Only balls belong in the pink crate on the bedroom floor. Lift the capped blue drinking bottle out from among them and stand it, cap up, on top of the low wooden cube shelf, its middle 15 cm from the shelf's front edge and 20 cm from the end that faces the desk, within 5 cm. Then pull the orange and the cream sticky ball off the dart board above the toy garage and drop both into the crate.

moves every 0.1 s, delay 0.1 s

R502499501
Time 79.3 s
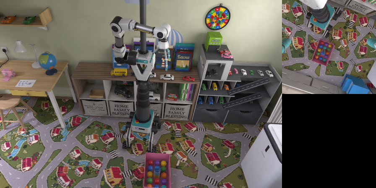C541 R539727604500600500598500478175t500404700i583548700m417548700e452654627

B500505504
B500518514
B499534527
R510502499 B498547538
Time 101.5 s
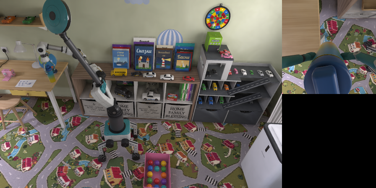C541 R251818709500600500578500438058t500463698i529517699m468518699e335777735

Rt499533491 B492518418
Rt499533491 B492517420
Rt499533491 B492516422
Rt499533491m539466480 B492515427
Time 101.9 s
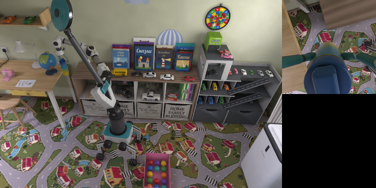C541 R277818737500600500563500423058t500463698i529517699m468518699e360777744

Rt499533491 B493514433
Rt499533491 B493513439
Rt499533491 B494511447
Rt499533491 B495509456
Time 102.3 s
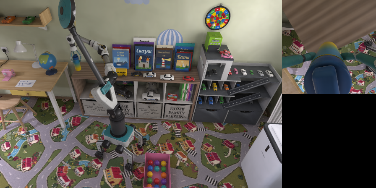C541 R307818759500600500547500412058t500463698i529517699m468518699e390777749

Rt499533491 B496507465
Rt499533491 B497506475
Rt499533491 B499503486
Rt499533491
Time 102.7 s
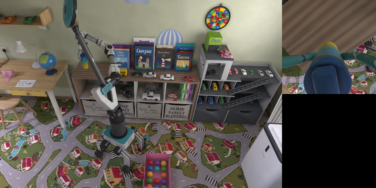C541 R326818768500600500536500407058t500463698i529517699m468518699e408777749

Rt499533491
Rt499533491
Rt499533491i473483491
Rt499533491
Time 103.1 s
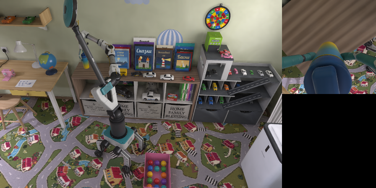C541 R326818768500600500536500407058t500463698i529517699m468518699e408777749

Rt499533491
Rt499533491
Rt499533491
Rt499533491
Rt499533491
Rt499533491
Rt499533491
Rt499533491
R501498499t499533491
R503501508t499533491
R506506519t499533491
R508513528t499533491
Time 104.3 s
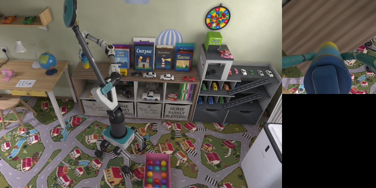C541 R326818769500600500536500407058t500463698i529517699m468518699e408777749

R509520532t499533491
R508525527t499533491
R506529521t499533491
R504530512t499533491
